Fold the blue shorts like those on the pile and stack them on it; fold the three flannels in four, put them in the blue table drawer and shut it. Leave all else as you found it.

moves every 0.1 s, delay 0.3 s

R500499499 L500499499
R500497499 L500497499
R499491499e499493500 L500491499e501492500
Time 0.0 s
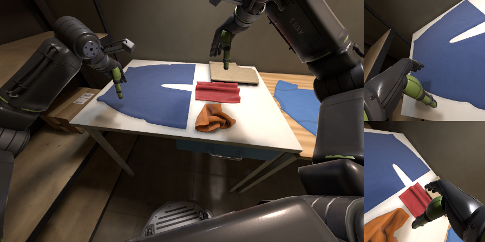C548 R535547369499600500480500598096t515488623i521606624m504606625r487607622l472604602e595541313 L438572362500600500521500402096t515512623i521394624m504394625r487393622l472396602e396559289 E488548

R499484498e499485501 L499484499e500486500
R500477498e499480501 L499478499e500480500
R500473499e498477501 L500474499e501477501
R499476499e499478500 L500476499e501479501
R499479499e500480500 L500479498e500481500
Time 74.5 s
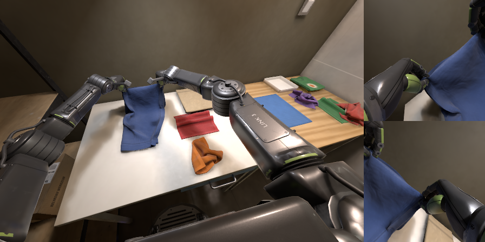C548 R468606420483593533458463583000t521544622i522560626m504553624r487551622l473553610e535559325 L416605406497593537508538408000t516455622i524441626m504443625r487449622l472447609e405576290 E488548

Le515512503
L501499498500500500500e516512503
Le517511504
Le517510504
Le518508504
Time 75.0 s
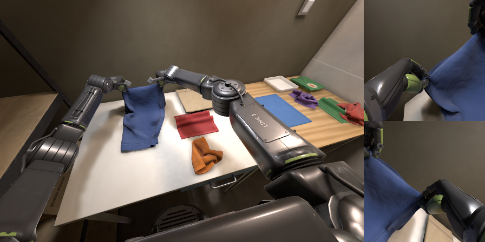C548 R468605420483593533458463583000t521544622i522560626m504553624r487551622l473553610e535559325 L416605406497593537508538408000t516455622i524441626m504443625r487449622l472447609e410583291 E488548

hold
hold
hold
hold
L501498499
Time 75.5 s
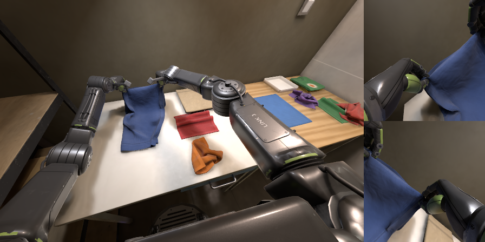C548 R468606420483593533458463583000t521544622i522560626m504553624r487551622l473553610e535559325 L416606406496593537508537408000t516455622i524441626m504443625r487449622l472447609e417589291 E488548

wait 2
R502497494 L502497495e503502501
R503494489499500500500 L503495491499500500500
R505492485499500499500 L504493487
R507493482498500499500 L505492483499500500500
R507493480498500499500 L506493481
R506493479498500499500 L506494479499500499500
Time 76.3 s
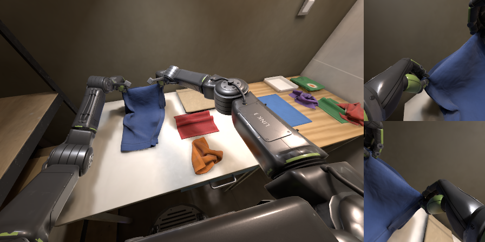C549 R468605418483593533458463583000t521544622i522560626m504553624r487551622l473553610e538557325 L416605404496593537508537407000t516455622i524442626m504443625r487449622l472447609e418590291 E488548

R506494477497500499500 L506494478498500500500
R507496475 L506495476
R508497474498500499500 L507497475499500500500
R508499473 L508499474
R508503472499500499500 L507503473
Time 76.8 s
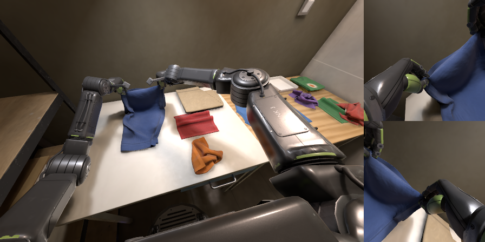C548 R471602408485594529457467584000t521544622i522560626m504553624r487551622l473553610e549551327 L419602394497594535508535407000t516455622i524442626m504443625r487449622l472447609e414596286 E488548

R508509471 L507508471500500500500
R509514471498501500500 L508513471501500500500
R509518471498502500500 L508518471
R508520472499502499500 L508521472501500500500
R507522473500502499500 L507522473501500500500
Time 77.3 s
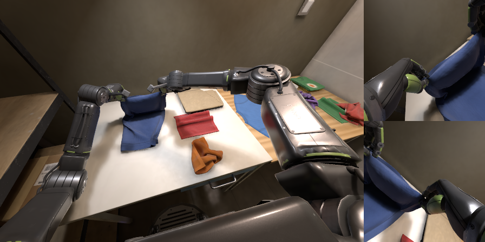C548 R475604392486595528457469585000t521544622i522560626m504553624r487551622l473553610e562550326 L423604378497594535508535407000t516455622i524442626m504443625r487449622l472447609e411608274 E488548

R507522475500502500500e506511500 L506522475502500500500
R507521477499502500500 L506522477
R506521479499502500500 L506521479502500500500
R506522480500502500500 L505521480502500500500
R505522482 L505522482502500501500
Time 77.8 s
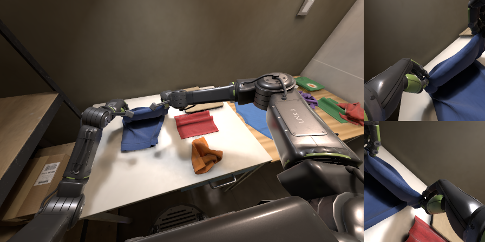C548 R479616378488596527461470587000t521544622i522560626m504553624r487551622l473553610e567555326 L427616364497593538508538408000t516455622i524442626m504443625r487449622l472447609e410618258 E488548

R505521484500501500500 L505521484503500501500
R504520486500502500500 L504520485503500500500
R504519487 L503519487503500500500
R503517488 L503518489502500500500
R503516490500501500500e494502501 L503517490502499500500
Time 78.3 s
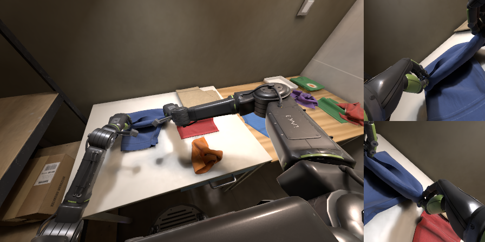C548 R482629369489596527464471588000t521544622i522560626m503553624r487551622l473553610e568564325 L430629355496591542508542410000t516455622i524441626m504443625r487449622l472447609e412625244 E488548

R501514492e487488504 L502514492502499500500
R501511493e479475506 L502512493502500501500
R502506496t498523489e482475505 L501508495
R502502499499501499500 Le498500498
hold
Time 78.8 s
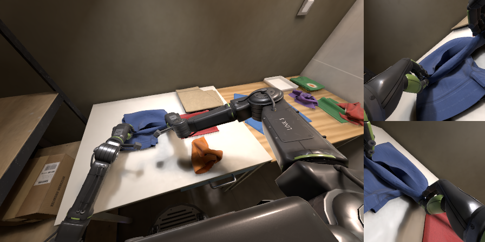C548 R482637364489596527465470589000t521544622i522560626m503553624r487551622l473553610e565565326 L431637350496589546508546411000t516455622i524441626m504443625r487449622l472447609e414627236 E488548

R501498500500500500500i498480492l500499500
Rm501494497
hold
hold
hold
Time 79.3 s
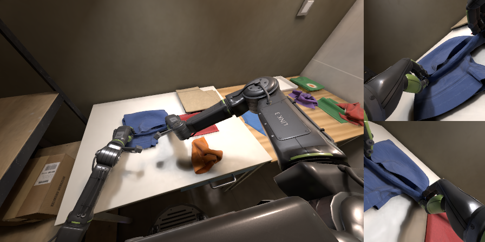C548 R483639363490596527466471589000t521544623i522560626m503553624r487551622l472553610e560558327 L431640350495588547508547412000t516455622i524441626m504443625r487449622l472447609e415628234 E488548

R501499499499500500500t498522489m500495498 L500498499498500499500t502479490i496518493
R501498499498500499500t497514494i499486495m500498499r500503500l500503500 L500497499496500499500t501488494i497512495m500505497r500497500l500497500
R501498500498500499500t495498500i500495498m500505501r500507500l500507500 L500497500496500500500t500503500i498503498m500499499r500493500l499494500
R501498499497500499500t495489502i500500499m500508501r500507499l500510500 L500497499496500500500t500512502i499498499m500496500r501493499l500491500
R501498498497500499500t495482502i501507500m500512501r500510500l500513500 L501498498495500500500t500518502i499493499m500491500r500491500l500488500
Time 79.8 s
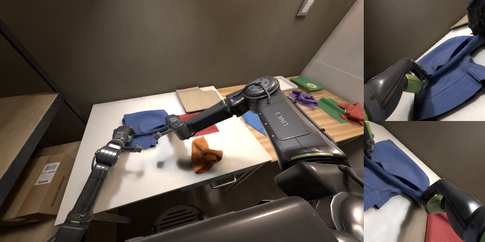C548 R483639363490596526466472590000t521544623i521560626m504553624r487551622l472552610e561558327 L431639349496589545508545411000t515455622i522441626m504443625r487449622l472447609e414627235 E488548

R500498498497500499500t497487501i501505500m500507500r500507500l500506500 L501497499495500500500t500515502i500494500m500493501r500492500l500492500
R500498498497500499500t499489500i500509500m500508500r500509500l500508500 L501497499495500499500t500511501i500491500m500492500r500491500l500491500
R501498498498500499500t500497500i500504500m500503500r500506500 L501498498495500499500i500495500r500492500
R501498496497500499500t500496500i500506500m500505500r500507500l500507500 L502498496495500500500t500503500i500495500m500495500r500493500l501494500
R502499493496500498500t500496500i500504500m500504500r500506500l500505500 L502497494494500500500t500503500i500496500m500496500r500495500l500495500
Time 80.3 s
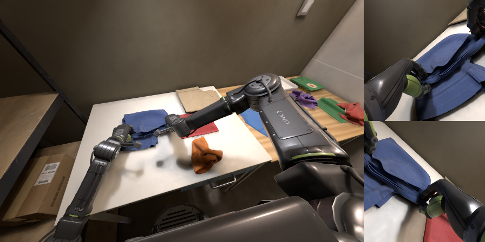C548 R483639362492598520465478591022t515528625i521564625m504565625r487563621l472566610e560556327 L431639349496593537508537407023t515473624i521435625m504435625r488437622l472433609e413626239 E488548

R503498491496500498500m500504500 L502497492493500499500r500497500l500497500
R503498491496500499500t500496500i500503500m500504500r500504500l500503500 L503498492493500499500t500503500i500497500m500497500r500497500l500497500
R502498493496500499500 L503498493493501499500
R502498494496500498500t500497500i500503500m500502500r500503500l500503499 L502497494493501499500t500503500i500498500m500497500r500497500l500497500
R501496496497500498500 L500495497494500500500
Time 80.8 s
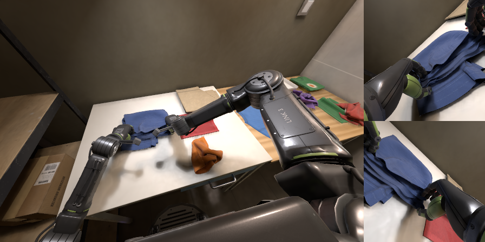C548 R484639359494599514464485592035t515522624i521572625m504572625r487573621l472574610e560553327 L432638346498597526509526404036t515478624i521427625m504428625r488427622l472425609e412625242 E488548

R499493499497499499500t500498500i500502500m500502500r500502500l500503500 L499493499494499500500t500503500i500498500m500498500r500498500l500498500
R498489499497499499500 L498490499494499499500
R497485499497499499500t501498500i500502500m500502500r500502500l500502500 L498486499495499499500t500502500i500498500m500498500r500498500l500498500
R496483499497499499500 L497484499496499500500
R496483499497500499500t500498500i500502500m500502500l500501500 L497484499496499500500t500502500i500498500m500498500r500498500
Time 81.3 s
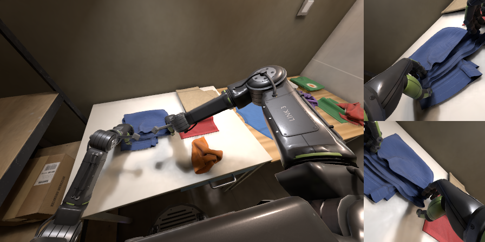C548 R484636357497600507463493593043t514518624i521576625m504576625r487577621l472579609e560549327 L432636344499599512509512401043t515482624i521424625m504424625r488424622l472421609e411623248 E488548

R496483500498500499500 L496484501496499500500l500499500
R495483502499499499500r500501500l500501500 L496483503497500499500l500499500
R493482505499499499500t500499500 L495482505497500499500r500499500
R492482506498499499500t500499500i500501500m501501500r500502500l500501500 L494482506497499500500t500501500i500499500m500499500l500499500
R491481507t500499500r500501500 L493480508497499500500r500499500
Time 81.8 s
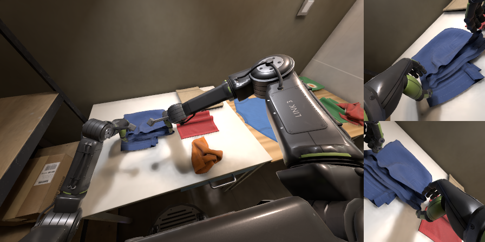C548 R481627357499600502462497593047t515516625i521578625m503578625r487578621l472581609e558542326 L430627344500600505511505401048t515484624i521422625m504422625r487421622l472420609e409619256 E488548

R491481507499499500500t500499500m500501500 L494481508
R495487504 L496487504499500500500
L499495500
hold
hold
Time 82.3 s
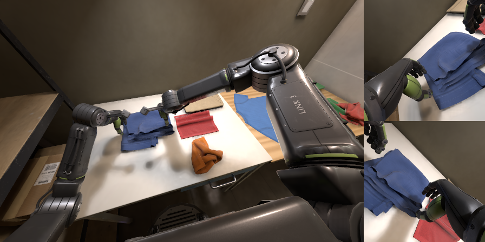C548 R477619361500600500461500592049t515515625i521579625m504579625r487580621l472582609e556537325 L426619348500600501512501401049t515485624i521421625m504421625r487420622l472419609e409614264 E488548

hold
hold
R500500501
R500500502
hold
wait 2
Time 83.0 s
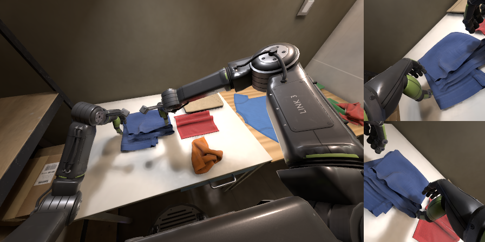C548 R477619361500600500461500592049t515515625i521579625m504579625r487580621l472582609e555537325 L426619348500600500512500401049t515485624i521421625m504421625r487420622l472419609e408614264 E488548

R500500498
R498501495498501502500
R495503491495501505500e500501500
R491504487492502508500
R487505483489503510500
R484506479486504513500e503510502
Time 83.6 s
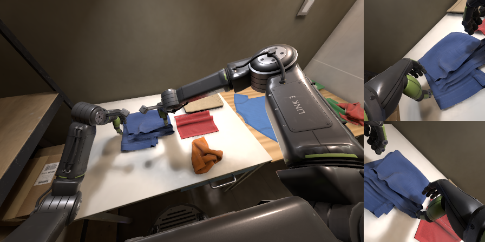C548 R476619360497600497461501592049t515515625i521579625m504579625r487580621l472582609e555537326 L426619348500600500512500401049t515485624i521421625m504421625r487420622l472419609e408614264 E488548

R481505476484505516500e503511502
R478502473481506518500e504514502
R475498471478508520500e505516502
R474493471475510523500e505519502
R473487473473511525500e508519501
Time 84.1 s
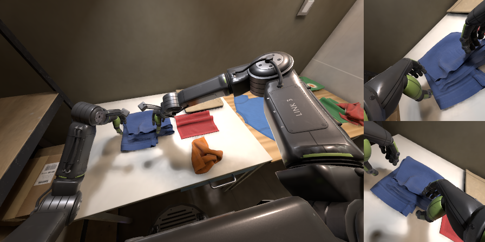C548 R466622349473593474466516593049t515515625i521579625m504579625r487580621l472582609e556541326 L426618348500600500512500401049t515485624i521421625m504421625r487420622l472419609e408614264 E488548

R473482477470513527500e507523501
R475475483468516528500e508523501
R479469491466518529500e510524499
R483466499464519530500e510526498
R489461509463521531500e510524497
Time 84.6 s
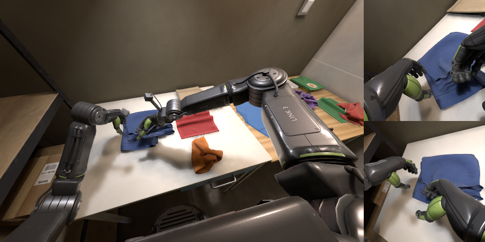C548 R449614334429547448470547583049t515515625i521579625m504579625r487580621l472582609e560552327 L426619348500600500512500401049t515485624i521421625m504421625r487420622l472419609e408614265 E488548

R496462519464522531500
R502463525465522532500e505521497
R507465530467523531500e500515498
R511470532470522530500e497515498
R516475534472523529500e493511499
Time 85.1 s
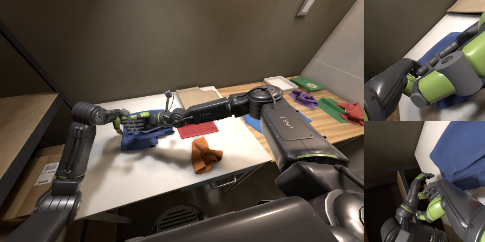C548 R442592341409467476460575553049t515514625i521579625m504579625r487580621l472582609e565564326 L426619348500600500512500401049t515485624i521421625m504421625r487420622l472419609e408614264 E488548

R522481535474523528500e491507500
R528489534475524527500e491507500
R534498532476526526500e492509499
R539507529477528524500e491508499
R543514524478529522500e491508499
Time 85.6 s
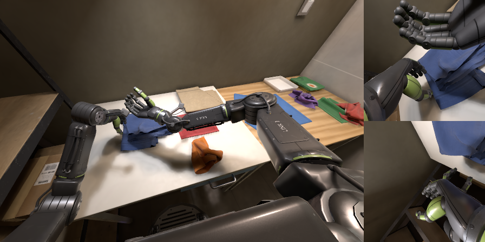C548 R454577364450427547435567535049t515514625i521579625m504579625r487580621l472582609e562570325 L426618348500600500512500401049t515485624i521421625m504421625r487420622l472419609e408614265 E488548

R546520516479529521500e491508499
R549526510478530522500e491507499
R547532504474530526500e491507499
R535535499470527534500e492510498
R519533496470522540500e494512497
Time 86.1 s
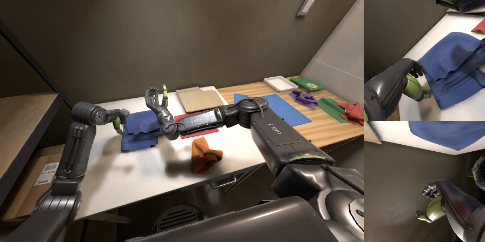C548 R478585377510444582430555546050t515514625i521579625m504579625r487580621l472582609e559574325 L426619348500600500512500401049t515485624i521421625m504421625r487420622l472419609e408614264 E488548

R505527495472518543500e497510497
R496522493474516543500e498509497
R491518491476515541500e499509497
R489514490478515538500e500509497
R487510488479516536500e500508497
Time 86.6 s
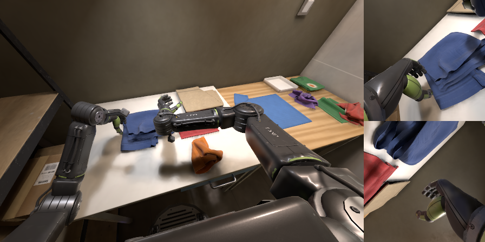C548 R491608376560528575420525555050t515514625i521579625m504579625r487580621l472582609e556580323 L426618348500600500512500401049t515485624i521421625m504421625r487420622l472419609e408614265 E488548

R486506487480516533500e500507497
R486503488481515529500e500507497
R488500489483514526500e501506498
R489498489484513523500e501505498
R490495490486512520500e500505498
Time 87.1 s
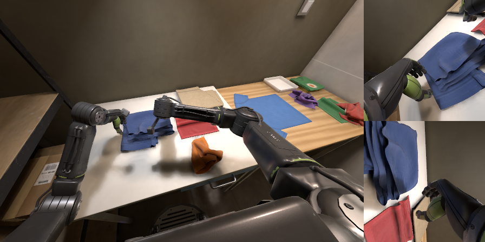C548 R483616368538585536432500573050t515514625i521579625m504579625r487580621l472582609e556584322 L426619348500600500512500401049t515485624i521421625m504421625r487420622l472419609e408614264 E488548

R491494492488511517500e500504498
R493495493490509514500e501504498
R494495495492507511500e500502499
R496496496494505508500
R498497497496503505500
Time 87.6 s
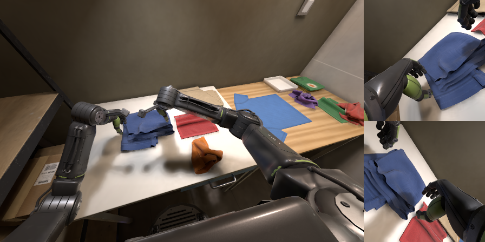C548 R476615362508599507450498587050t515514625i521579625m504579625r487580621l472582609e557587321 L426619348500600500512500401049t515485624i521421625m504421625r487420622l472419609e408614264 E488548

hold
hold
hold
B504500500
B513501500
B525502500
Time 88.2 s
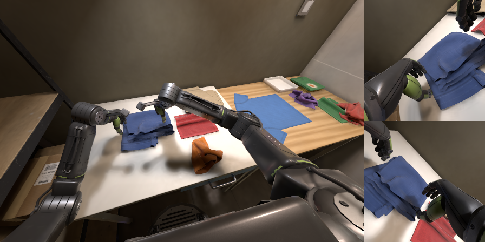C548 R474614361500600500455500589050t515514625i521579625m504579625r487580621l472582609e557587320 L426619348500600500512500401049t515485624i521421625m504421625r487420622l472419609e408614264 E488548

B535502499
B543503499
B547503499
B547503499
B543503499
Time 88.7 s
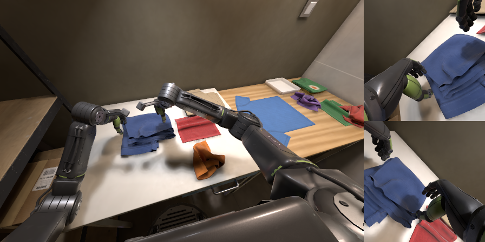C548 R474613362500600501455499589050t515514625i521579625m504579625r487580621l472582609e556587322 L426618349500600501512501401049t515485624i521421625m504421625r487420622l472419609e408614266 E488548

B536502499
B525501500
B513501500
hold
hold
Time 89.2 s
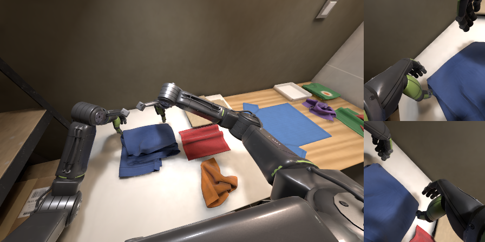C549 R474614361500600500455500589050t515514625i521579625m504579625r487580621l472582609e557587319 L426619347500600500512500401049t515485624i521421625m504421625r487420622l472419609e409614263 E488548

hold
hold
hold
hold
hold
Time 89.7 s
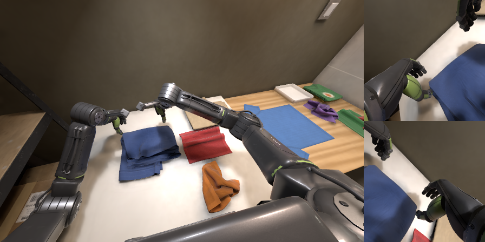C548 R474613361500600501455500589050t515514625i521579625m504579625r487580621l472582609e557587321 L426618348500600501512501401049t515485624i521421625m504421625r487420622l472419609e408614265 E488548

hold
R501498499500500500500
hold
R500501499t500499500i500501500r500501500l501501500 L500501500t500501500i500499500m500499500r500499500l500499500
R500506499 L500503500
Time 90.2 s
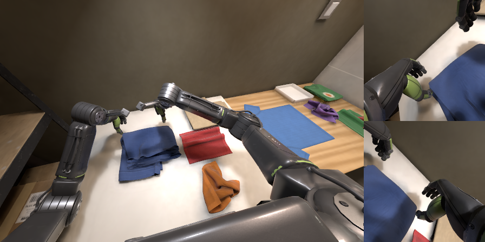C548 R474614361500600500455500589050t515514625i521579625m504579625r487580621l472582609e557587320 L426619348500600500512500401049t515485624i521421625m504421625r487420622l472419609e408614264 E488548

R500511499t500498500i500502500m500502500r500502500l500502500 L500506500500501500500t501502500i500498500m500498500r500498500l500498500
R500514499 L500509500
R500516499t500498500i500503500m500503500r500502500l500502500 L500512501500502500500t500503500i500498500m500498500r500498500l500497500
R500518499500501500500t500498500 L500513501t500502500i500498500
R499518499t500497500i500502500m500502500r500502500l500502500 L499513501500501500500t500503500i500497500m500498500r500498500l500498500
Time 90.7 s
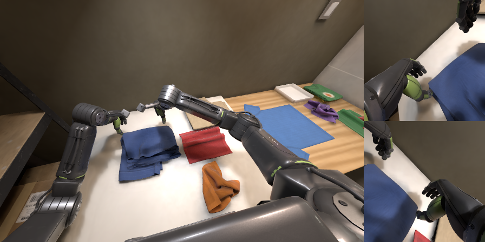C548 R474617361500600500455500589052t515513625i521580625m504581625r487581621l472583609e557589319 L426621348500600500511500401052t515487624i521420625m504419625r487419622l472417609e408614263 E488548

R499517500t500498500r500502500 L499512501500501500500i500498500r500498500
R500515500t500498500i500502500m500502500r500502500l500502500 L500510500500502500500m500498500r500498500l501499500
R500512499m500501500l500501500 L500507500i500499500
R501507499 L500504500
R501502499
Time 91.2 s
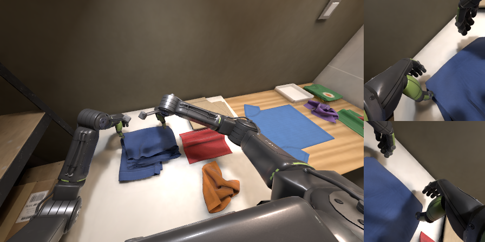C548 R473627361500600500455500590058t515510625i521583625m504583625r487583621l472586609e556593317 L425628349500600500509500400058t515490624i521417625m504417625r487417622l472414609e409616261 E488548

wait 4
R500498499
hold
hold
hold
R501501500 L502502500
